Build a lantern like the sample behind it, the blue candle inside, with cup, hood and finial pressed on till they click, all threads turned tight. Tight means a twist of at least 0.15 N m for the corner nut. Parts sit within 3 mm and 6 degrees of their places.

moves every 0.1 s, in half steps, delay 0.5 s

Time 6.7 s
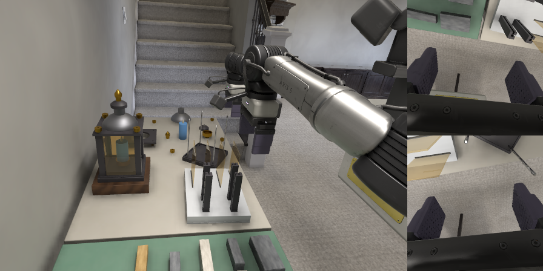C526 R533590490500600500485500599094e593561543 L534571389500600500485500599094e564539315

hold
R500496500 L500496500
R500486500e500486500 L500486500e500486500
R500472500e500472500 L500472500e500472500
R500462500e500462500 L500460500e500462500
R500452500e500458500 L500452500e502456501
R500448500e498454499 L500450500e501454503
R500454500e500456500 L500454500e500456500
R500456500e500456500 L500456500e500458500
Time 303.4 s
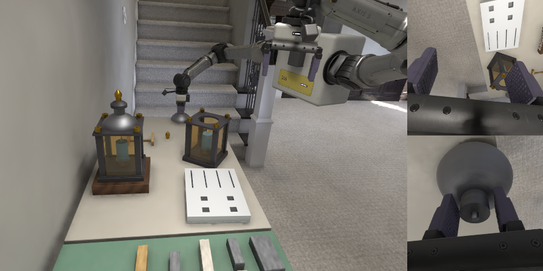C526 R475640613500600500499500600042e529560664 L551535406500600500403500525094e628517399

R500472500500500500490
R501438498
R500406489
R505388478
R514386454e496472500
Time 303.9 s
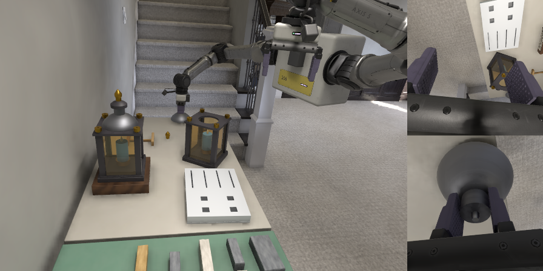C526 R475640613500600500499500600035e529560664 L551535406500600500403500525094e628517399

R524398432e483482488
R530418408e466494472
R535434395
R539446388
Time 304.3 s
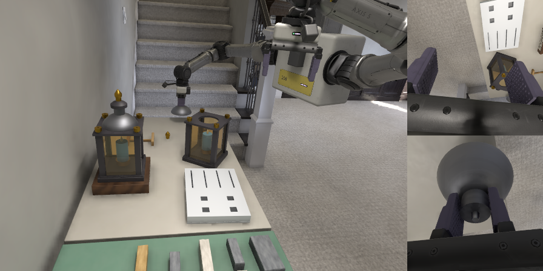C526 R475622611500600500499500600035e531555667 L551535406500600500403500525094e628517399

R538452385
R538454385
R538454385
R540454386e439496410
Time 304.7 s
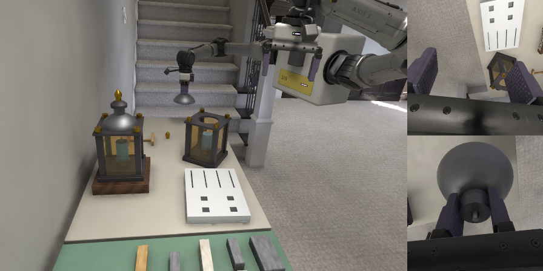C526 R482603593500600500499500600035e525553662 L551535406500600500403500525094e628517399

R540454386
R538452385
R538454385
R540454386e461466386
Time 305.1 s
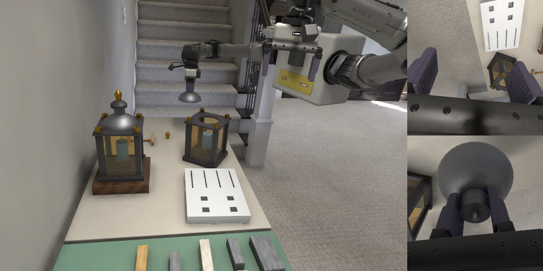C526 R490593568500600501500499600035e512555646 L551535406500600500403500525094e628517399

R540454386e469452383
R540454386e478450383
R539466388e489448388
R533504401e495476402
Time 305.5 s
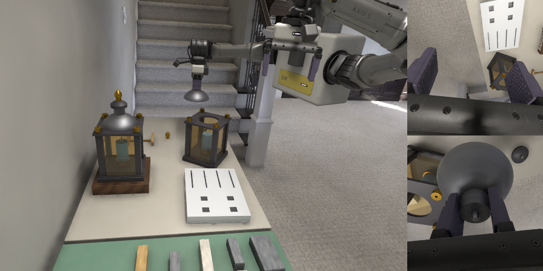C526 R499583543500600501500499600035e500553623 L551535406500600500403500525094e628517399

R525546424e500514426
R517566457e501532463
R506560487
R497534501
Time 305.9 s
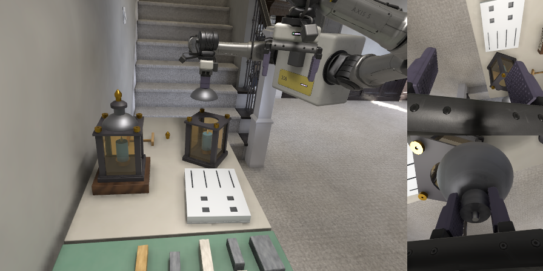C526 R507574519500600501499499600035e495542598 L551535406500600500403500525094e628516399

R497512501
hold
hold
R502518501
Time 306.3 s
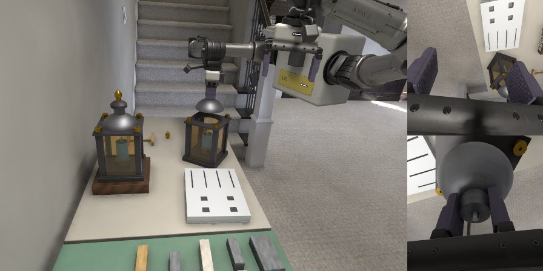C526 R511585508500600500499500600035e495547587 L552535406500600500403500525094e628517399

R502534501
R502532501
R500520500
R498514499
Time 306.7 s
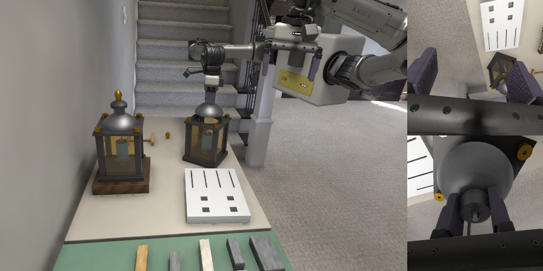C526 R511587508500600500499500600035e495548588 L551535406500600500403500525094e628517399

R500512500
R500508500
R500502500
hold
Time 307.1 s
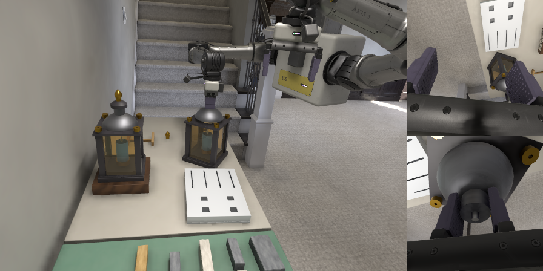C526 R511593508500600500499500600035e495551588 L551535406500600500403500525094e628517399

hold
R500500500500500500515
hold
hold
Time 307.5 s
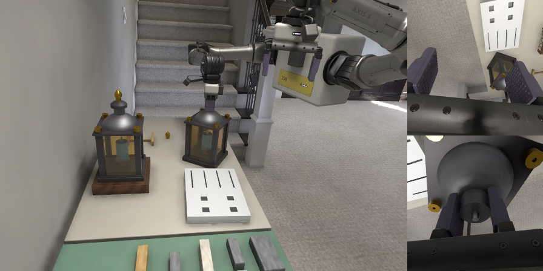C526 R511595508500600500499500600035e495552588 L551535406500600500403500525094e628517399

hold
hold
hold
hold
hold
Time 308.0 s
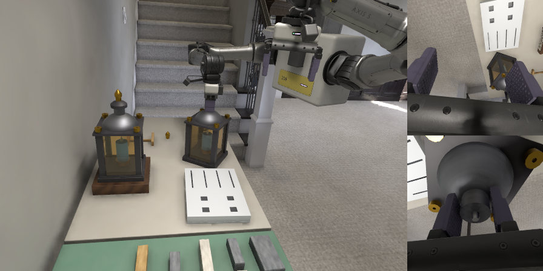C526 R511595508500600500499500600049e495552588 L551535406500600500403500525094e628517399

R500472500
R500442500500500500479
R500414504
R499408517
R498452554
R497510591e499502591
R498554608
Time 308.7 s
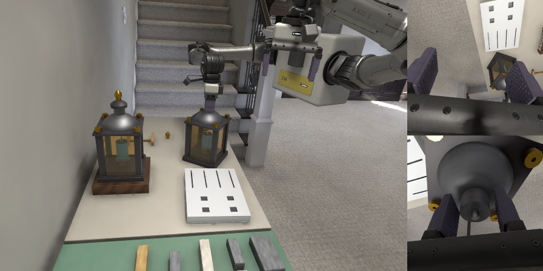C526 R511591508500600500499500600050e495549588 L552535406500600500403500525094e628517399

R499570607
R498576602
R498576602
R498576604
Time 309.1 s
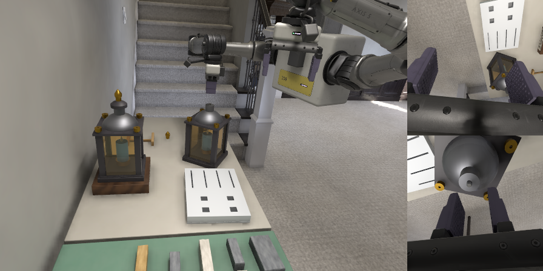C526 R511578515500600500499500600029e495544598 L551535405500600500403500525094e628517399

R498576602
R498576602
R498576602e558508600
R497574601
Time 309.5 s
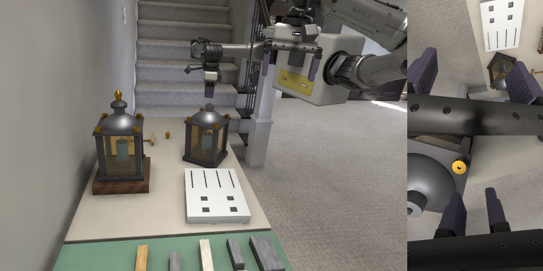C526 R510593538500600500499500600029e500553622 L551535405500600500403500525094e628517399

R497574601
R498580593
R498582578
R498576549
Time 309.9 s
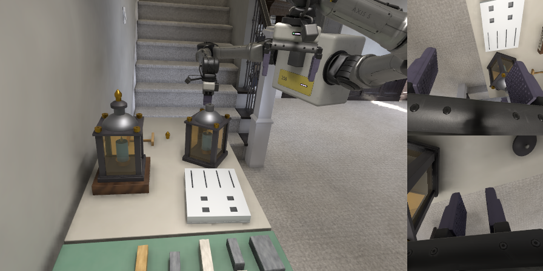C526 R510609561500600500499500600029e511557645 L551535406500600500403500525094e628517399

R499562522
R500536504
hold
hold
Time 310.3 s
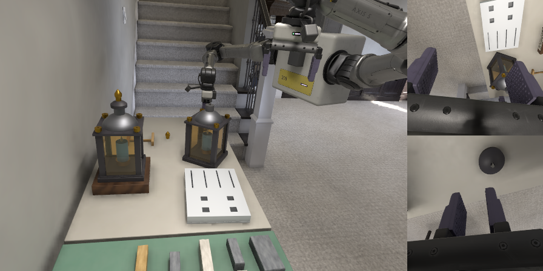C526 R510626581500600500499500600029e523558660 L551535406500600500403500525094e628517399

hold
hold
R500500500
R500512500500500500495
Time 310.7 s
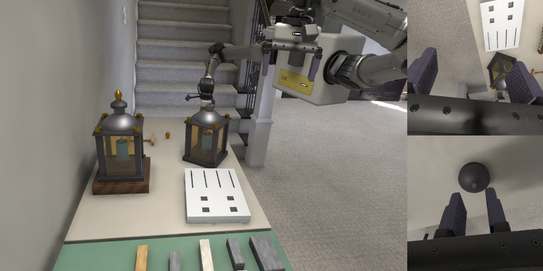C526 R510637586500600500499500600029e524560660 L551535405500600500403500525094e628517399

R500532500
R501544498500500500490
R500546500
R498534499
R500516500
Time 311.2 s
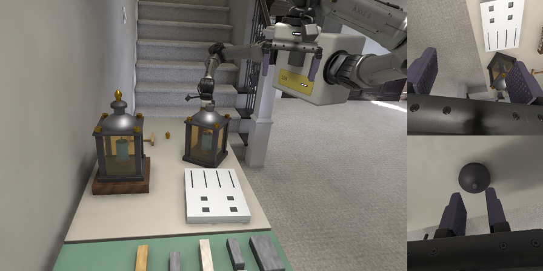C526 R509637586500600500499500600029e524561660 L551535406500600500403500525094e628517399

hold
hold
R500498500500500500481
hold
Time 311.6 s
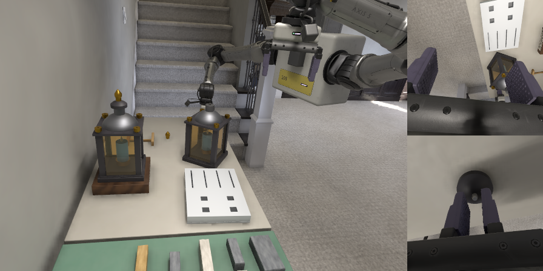C526 R509646586500600500499500600019e523565658 L551535406500600500403500525094e628517399

R500500500
hold
hold
hold
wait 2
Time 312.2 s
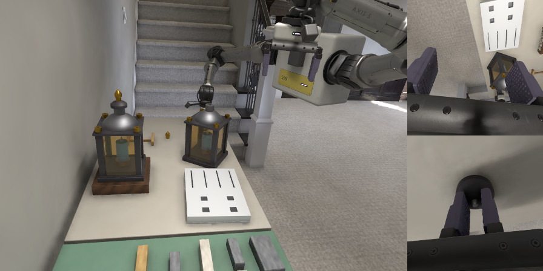C526 R509647586500600500499500600019e523565658 L551535406500600500403500525094e628517399

hold
hold
R500472500
R499440497e501468512
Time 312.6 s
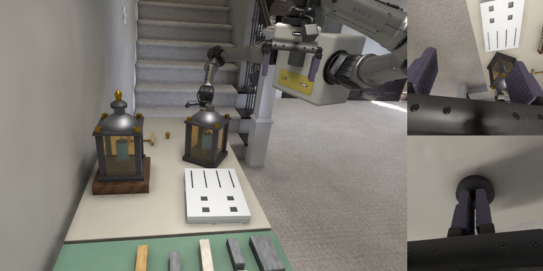C526 R509647586500600500499500600007e523565658 L551535406500600500403500525094e628517399

R499412488
R499396473
R501392452
R502398435
R501408419
R500420406
